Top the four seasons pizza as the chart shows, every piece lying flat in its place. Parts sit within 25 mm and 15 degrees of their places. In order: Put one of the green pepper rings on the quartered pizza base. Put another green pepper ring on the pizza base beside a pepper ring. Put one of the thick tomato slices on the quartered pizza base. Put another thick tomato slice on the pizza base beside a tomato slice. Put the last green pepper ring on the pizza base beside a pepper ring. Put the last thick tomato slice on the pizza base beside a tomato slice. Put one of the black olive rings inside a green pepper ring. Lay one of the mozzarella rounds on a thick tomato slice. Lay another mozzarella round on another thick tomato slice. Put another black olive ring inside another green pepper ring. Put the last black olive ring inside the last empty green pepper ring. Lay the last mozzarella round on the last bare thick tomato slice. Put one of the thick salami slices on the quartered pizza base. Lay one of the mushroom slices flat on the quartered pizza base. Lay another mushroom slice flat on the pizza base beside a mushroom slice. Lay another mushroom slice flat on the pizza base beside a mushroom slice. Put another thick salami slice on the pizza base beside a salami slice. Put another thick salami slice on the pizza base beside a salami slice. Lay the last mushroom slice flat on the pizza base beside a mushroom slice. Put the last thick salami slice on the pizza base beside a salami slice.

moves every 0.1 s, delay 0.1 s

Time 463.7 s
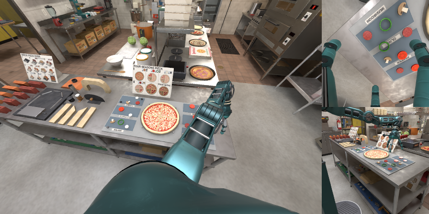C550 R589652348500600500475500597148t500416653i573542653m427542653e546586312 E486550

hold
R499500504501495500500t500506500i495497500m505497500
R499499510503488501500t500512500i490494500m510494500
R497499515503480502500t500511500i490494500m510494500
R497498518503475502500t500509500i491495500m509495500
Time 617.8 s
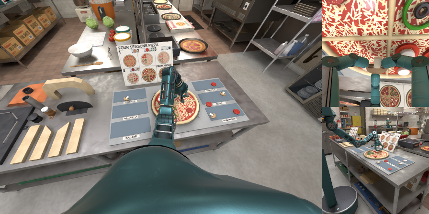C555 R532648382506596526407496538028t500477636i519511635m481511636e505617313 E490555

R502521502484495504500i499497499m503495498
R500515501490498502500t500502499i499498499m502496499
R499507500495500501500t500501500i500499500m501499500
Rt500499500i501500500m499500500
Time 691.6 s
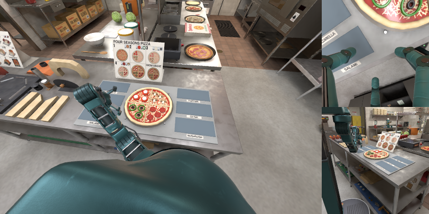C555 R424631334501600500540500408090t500447652i546527652m454527652e461623288 E525555

R467496496501495500500
R477498497501497500500
R485499498500498501500
R493499500
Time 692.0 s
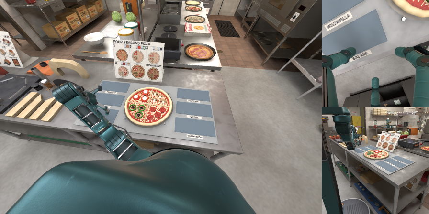C555 R409630332501600500547500412090t500447652i546527652m454527652e454617287 E525555

hold
hold
hold
hold
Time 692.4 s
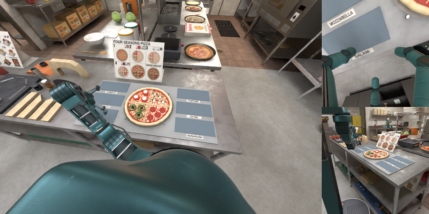C555 R407629332500600500548500412090t500447652i546527652m454527652e453617287 E525555

hold
hold
hold
hold
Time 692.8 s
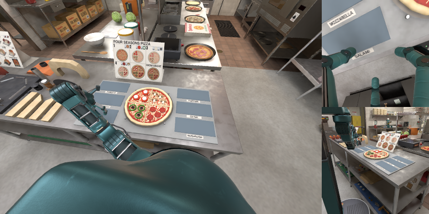C555 R407629332500600500548500412090t500447652i546527652m454527652e453617287 E525555

hold
hold
hold
hold
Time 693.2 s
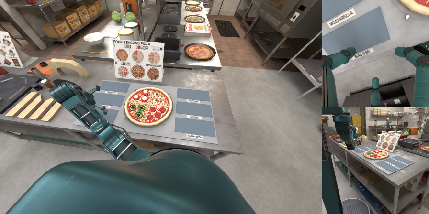C555 R407629332500600500548500412090t500447652i546527652m454527652e453617287 E525555

done
